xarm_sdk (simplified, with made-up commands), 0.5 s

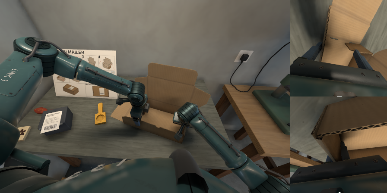R 477 -94 39, 36 -16 -92, 12 98 -13, 14. L 458 138 71, 21 0 -98, 98 -4 21, 97. Base. Head 15 46. Camera 105 21 588, 67 18 -72, 26 -96 0
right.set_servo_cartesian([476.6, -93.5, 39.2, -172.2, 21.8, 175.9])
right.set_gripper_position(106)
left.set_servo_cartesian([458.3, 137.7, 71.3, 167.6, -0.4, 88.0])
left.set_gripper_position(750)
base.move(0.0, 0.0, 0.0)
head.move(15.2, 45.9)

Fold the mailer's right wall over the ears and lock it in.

right.set_servo_cartesian([476.6, -92.7, 25.9, -172.4, 21.6, 175.7])
right.set_gripper_position(92)
left.set_servo_cartesian([454.7, 138.6, 59.2, 170.3, -0.4, 87.9])
left.set_gripper_position(738)
base.move(0.0, -0.1, 0.0)
